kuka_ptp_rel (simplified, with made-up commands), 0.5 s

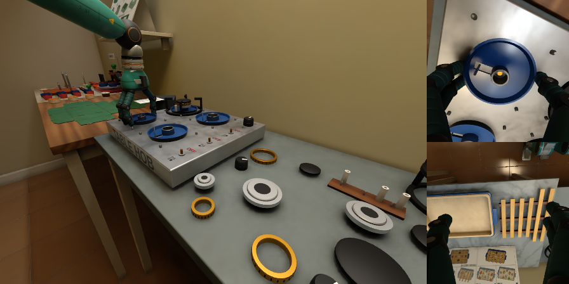R joints -15 89 56 125 -70 115 125, 238 -435 274, 0 0 -100, 0 100 0, 126, tips 0 -75 146, 12 74 147, -12 74 147. L joints 65 97 -80 76 -75 68 12, 389 630 70, -1 6 -100, 94 33 1, 95, tips 0 60 145, 12 -52 147, -12 -51 147. Torso joints 477. Base. Head 45 26. Camera 173 65 242, 63 64 -44, 71 -71 0

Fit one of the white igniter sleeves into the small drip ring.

L: PTP_REL {A1 1.09, A2 1.03, A3 0.86, A4 0.47, A5 -0.10, A6 2.03, A7 0.00}
L: GRIP(109.2)
L: SET_thumb({thumb_x 0.0, thumb_y 4.8, thumb_z -0.1})
L: SET_index({index_x 0.0, index_y -10.2, index_z -0.3})
L: SET_middle({middle_x 0.0, middle_y -10.2, middle_z -0.3})
